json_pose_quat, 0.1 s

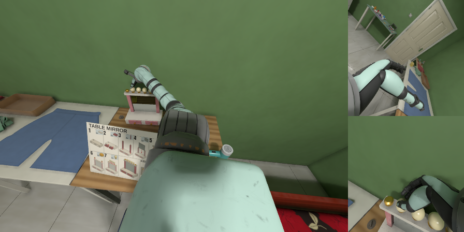R 421 -740 285, 57 13 -81, 16 -99 -4, 15, tips 13 25 105, 18 52 105, 3 53 105. L 407 108 362, 48 -88 1, -84 -46 29, 81, tips 13 10 103, 18 -89 104, 3 -89 105. Base. Head -80 45. Camera 30 -82 721, 9 -70 -71, -98 -17 5
{"right": {"position": [0.421, -0.740, 0.285], "rotation": [0.045, -0.949, -0.070, -0.306], "gripper": 0.015, "thumb": [0.013, 0.025, 0.105], "index": [0.018, 0.052, 0.105], "middle": [0.003, 0.053, 0.105]}, "left": {"position": [0.407, 0.108, 0.362], "rotation": [0.448, 0.652, -0.264, 0.552], "gripper": 0.081, "thumb": [0.013, 0.010, 0.103], "index": [0.018, -0.089, 0.104], "middle": [0.003, -0.089, 0.105]}, "base": [0.000, 0.000, 0.000], "head": [-1.396, 0.777]}

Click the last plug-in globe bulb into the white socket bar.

{"right": {"position": [0.421, -0.740, 0.282], "gripper": 0.017, "thumb": [0.012, 0.024, 0.105], "index": [0.018, 0.053, 0.105]}, "head": [-1.395, 0.777]}
